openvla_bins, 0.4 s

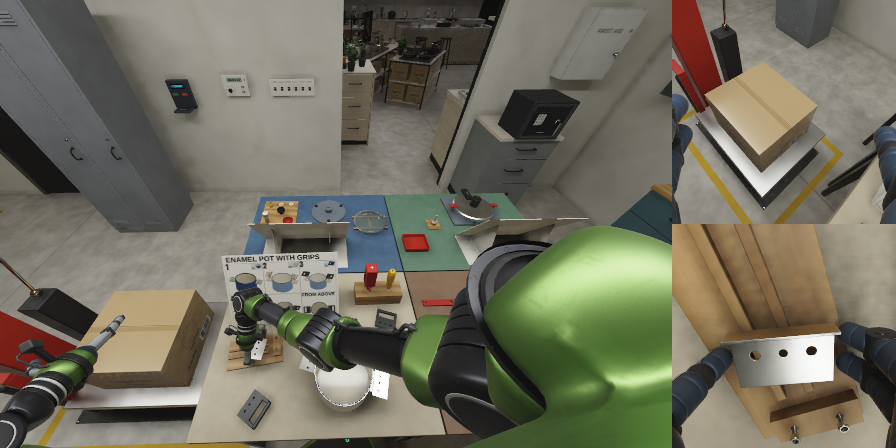R -289 451 882, -1 70 71, 11 -71 70, 74, tips 0 -46 146, 12 45 147, -12 45 146. L -580 272 551, -59 -6 80, 71 -50 49, 126, tips 0 75 145, 12 -74 147, -12 -74 147. Base. Camera 1848, 0 -71 -71

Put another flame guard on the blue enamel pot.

128 128 128 128 128 128 132 128 133 128 128 124 128 128 124 128 128 128 128 128 128 128 255 128 128 128 128 128 128 128 128 128 128 128 128
